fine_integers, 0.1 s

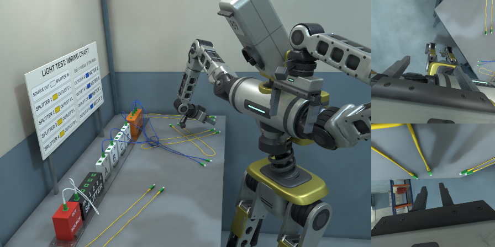R -119 -585 53, -81 0 -58, -1 -100 1, 30. L 159 176 387, 8 -5 -100, -1 -100 5, 110. Base. Camera 792 741 726, -46 -80 -39, -86 51 -3
-11891,-58533,5300,27913,-195,-14389,3032,15863,17597,38690,30878,-76,1279,11000,0,0,0

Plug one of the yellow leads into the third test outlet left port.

-11989,-58513,4798,27908,63,-14429,3032,15848,17603,38686,30881,-78,1284,11000,3,-2,3
